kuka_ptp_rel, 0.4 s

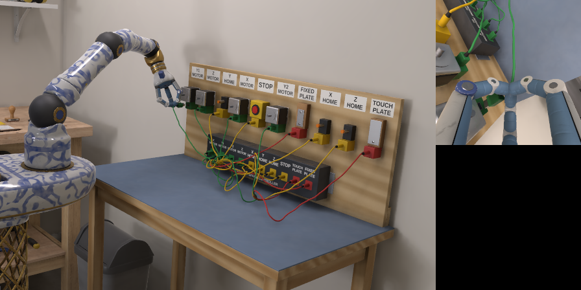R joints -16 48 19 53 -45 90 -80, 640 116 226, 14 -51 -85, -35 78 -53, 0, tips 0 -5 134, 7 4 131, -5 7 134. Torso joints 577. Base. Camera -693 -1588 582, 66 71 -23, 74 -67 7

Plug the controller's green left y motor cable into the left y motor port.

PTP_REL {A1 -1.50, A2 1.88, A3 -1.22, A4 -2.58, A5 -1.64, A6 1.37, A7 0.17}
